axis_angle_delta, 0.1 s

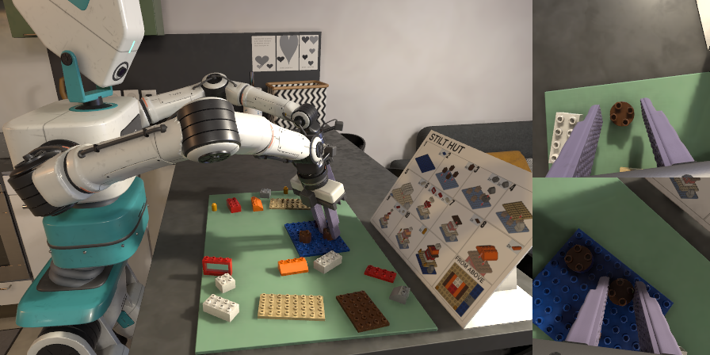R 612 -63 937, 31 21 -93, 56 -83 0, 30. L 689 160 948, 37 0 -93, 0 -100 0, 48. Base. Camera 353 -867 1415, 11 92 -37, 99 -13 -2

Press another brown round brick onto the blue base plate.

right position: 0.0 0.0 -0.1; rotation: -0.63 0.78 0.01 0.2; gripper: 4.3
left position: 0.0 -0.1 -1.4; rotation: 0.63 -0.38 -0.67 0.3
